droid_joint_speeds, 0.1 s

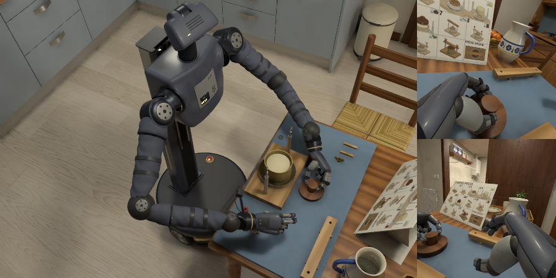R joints 42 60 -65 96 146 -7 -47, 585 -193 892, 24 67 -70, 88 16 45, 54, tips 15 12 124, 23 81 125, 6 81 125, -10 40 66, -21 39 59. L joints 31 27 -45 84 57 -31 44, 600 28 819, 0 -79 -61, -100 0 0, 33, tips 15 -23 124, 24 -70 125, 6 -71 125, -10 -40 59, -21 -40 54. Torso joints 693. Base. Camera 842 -858 2295, -40 46 -79, 81 57 -8

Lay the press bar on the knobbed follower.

[0.02, -0.02, -0.01, -0.03, -0.01, -0.01, 0.01, 0.44, 0.000, 0.000, 0.000, 0.000, 0.000, 0.000, 0.000, 0.000, 0.000, 0.000, 0.000, 0.000, 0.000, 0.000, 0.000, -0.04, 0.04, 0.14, 0.26, -0.33, -0.19, 0.37, 0.81, 0.000, 0.000, 0.000, 0.000, 0.000, 0.000, 0.000, 0.000, 0.000, 0.000, 0.000, 0.000, 0.000, 0.000, 0.000, 0.000, 0.000, 0.000, 0.00]
